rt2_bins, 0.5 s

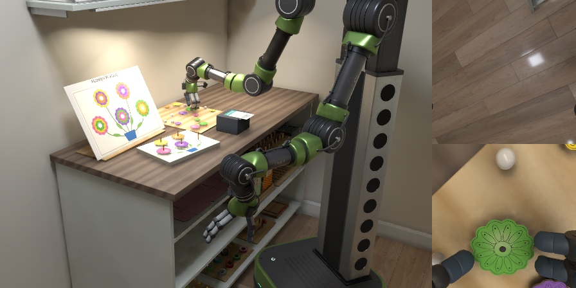R 350 -712 820, 0 0 -100, -6 100 0, 48, tips 0 -33 129, 12 32 131, -12 32 131. L 565 326 765, 32 -11 -94, -95 -7 -31, 126, tips 0 75 145, 12 -74 147, -12 -74 147. Base. Camera 1011 1373 1538, -33 -86 -39, -94 35 1

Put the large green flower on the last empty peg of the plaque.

0 128 128 126 128 128 128 157 128 128 128 128 128 128 128 128 128 128 128 128 128 128 128 0 128 128 128 128 128 128 128 128 128 128 128 128
